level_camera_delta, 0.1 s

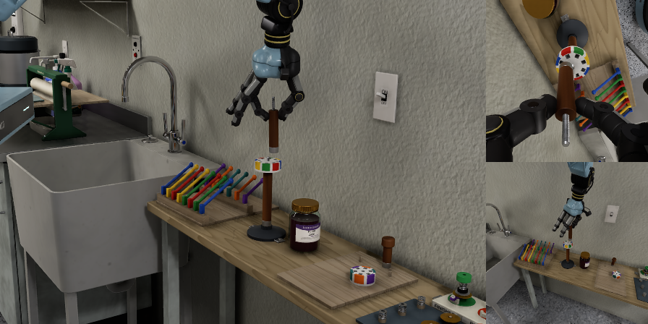R 78 287 1584, -1 96 26, -99 2 -12, 18, tips 0 -23 175, 30 95 176, 0 18 177, -30 102 174. Camera 612, 0 25 97, 100 -1 0

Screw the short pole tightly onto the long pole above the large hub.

R491505509500500501485t500517493i500500500m500473487r500506496
